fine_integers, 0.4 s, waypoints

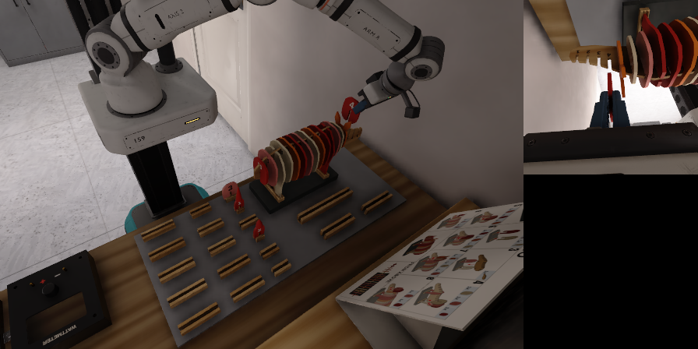R 436 510 1014, -51 0 -86, -1 -100 1, 5. Base. Camera 853 -107 1495, -55 38 -74, 55 84 3
43634,51036,101405,30270,-176,-8215,483,0,0,0

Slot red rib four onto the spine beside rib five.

43638,51017,96795,30307,-220,-8185,43,-11,1,0
